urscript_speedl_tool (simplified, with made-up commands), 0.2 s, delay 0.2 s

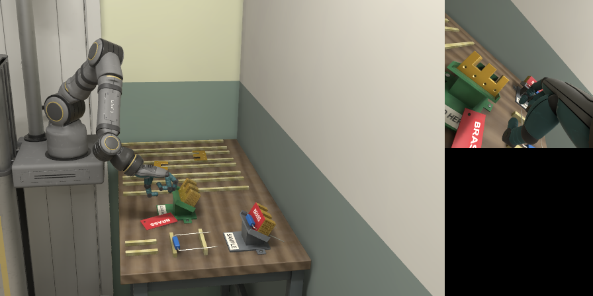R -144 676 1382, 27 96 5, 96 -27 3, 17, tips 13 18 90, 14 59 91, 5 37 57. Base. Camera 1626, 1 36 93, 100 -3 0

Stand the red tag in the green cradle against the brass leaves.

speedl(in_tool([0.000, 0.000, 0.000, 0.00, 0.00, 0.00]), a=5)
rq_move(228)
set_thumb([0.004, 0.013, 0.000])
set_index([0.006, -0.020, 0.000])
set_middle([0.000, 0.000, 0.000])
set_base([0.000, 0.000, 0.00])
